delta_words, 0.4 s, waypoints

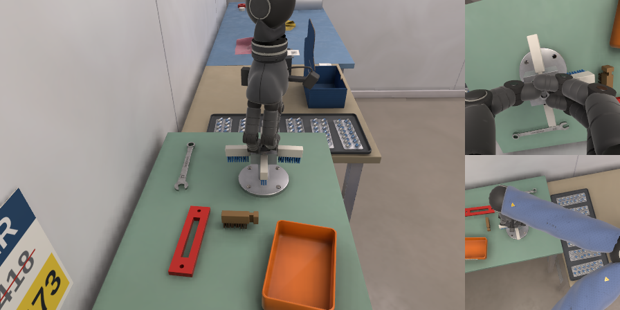R 52 382 551, 0 100 -1, -34 -1 -94, 0, tips 0 -12 159, 15 -2 155, -15 15 162. Base. Camera 1360, -3 59 80, 100 5 0

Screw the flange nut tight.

R left 2 down 3 near 5 cw 46t500524481i500490493m500470482 B500501500
